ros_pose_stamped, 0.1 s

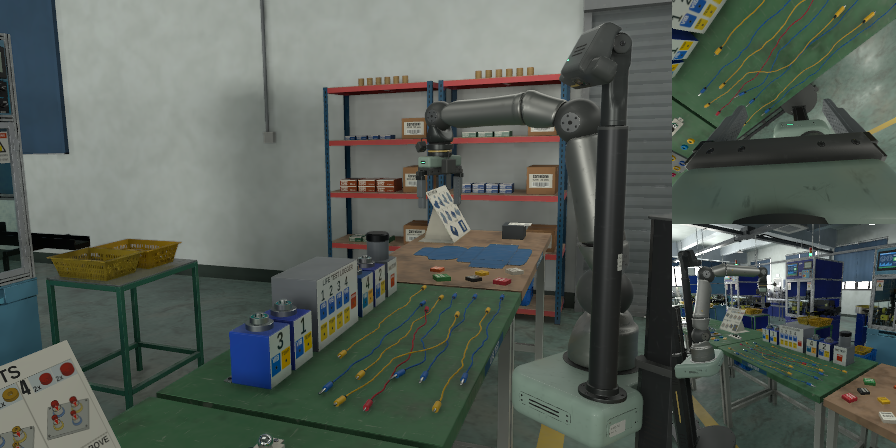R 446 125 398, 0 0 -100, 0 -100 0, 110. Base. Camera -775 1178 587, 85 -51 -15, -52 -86 -3
pose: {position: {x: 0.4456, y: 0.1247, z: 0.3982}, orientation: {x: 1.000, y: 0.000, z: 0.000, w: 0.001}}
gripper: {position: 0.1100}
base: {forward: 0.0000, left: 0.0000, turn_left: 0.000}

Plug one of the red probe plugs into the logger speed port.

pose: {position: {x: 0.4466, y: 0.1252, z: 0.3976}, orientation: {x: 1.000, y: 0.000, z: 0.000, w: 0.000}}
base: {forward: 0.0035, left: -0.0065, turn_left: 0.124}
